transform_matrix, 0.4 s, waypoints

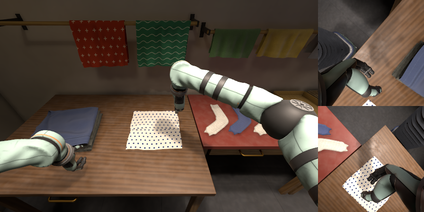R 667 -86 978, 81 -1 -59, -59 0 -81, 30, tips 12 18 104, 18 61 105, 4 61 105. L 470 308 873, 85 0 -53, 53 1 85, 35, tips 13 -16 104, 18 -63 105, 3 -63 105. Base. Head 0 29. Camera 173 2 1346, 79 0 -62, 0 -100 0
right matrix: -0.003 -0.590 0.807 0.667 -1.000 -0.001 -0.005 -0.086 0.004 -0.807 -0.590 0.978; gripper: 0.030; thumb: 0.012 0.018 0.104; index: 0.018 0.061 0.105; middle: 0.004 0.061 0.105
left matrix: -0.002 0.532 0.847 0.470 1.000 0.006 -0.001 0.308 -0.006 0.847 -0.532 0.873; gripper: 0.035; thumb: 0.013 -0.016 0.104; index: 0.018 -0.063 0.105; middle: 0.003 -0.063 0.105
base: 0.000 0.000 0.000
head: 0.002 0.499

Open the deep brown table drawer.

right matrix: -0.004 -0.590 0.808 0.667 -1.000 -0.001 -0.005 -0.086 0.003 -0.808 -0.590 0.978; index: 0.018 0.060 0.105; middle: 0.003 0.060 0.105
left matrix: -0.002 0.477 0.879 0.353 1.000 0.004 0.000 0.387 -0.004 0.879 -0.477 0.830; gripper: 0.038; thumb: 0.013 -0.013 0.104; index: 0.018 -0.065 0.105; middle: 0.003 -0.066 0.105
